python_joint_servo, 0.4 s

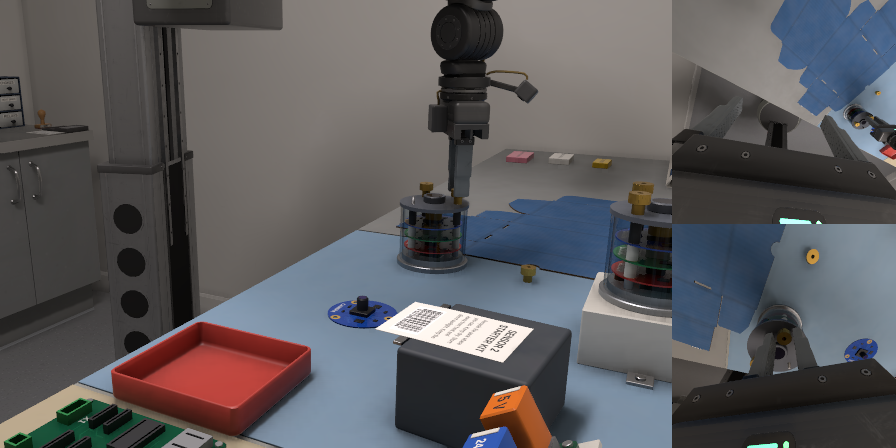R joints 87 42 -112 92 -66 -3 -53, 523 -345 941, 0 0 -100, 23 -97 0, 26. L joints 121 -4 -128 57 -75 47 147, 626 91 1248, 0 0 -100, 0 -100 0, 110. Torso joints 862. Base. Camera 515 -1281 1130, -17 95 -26, 98 18 1
right.servo_j([1.527, 0.738, -1.960, 1.612, -1.150, -0.047, -0.932])
right.gripper.move(0.026)
left.servo_j([2.120, -0.068, -2.229, 0.996, -1.307, 0.829, 2.557])
left.gripper.move(0.110)
torso.move(0.862)
base.move(0.000, 0.000, 0.000)

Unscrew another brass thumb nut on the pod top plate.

right.servo_j([1.453, 0.754, -1.825, 1.597, -1.235, -0.096, 0.039])
left.servo_j([2.121, -0.067, -2.228, 0.997, -1.307, 0.828, 2.557])
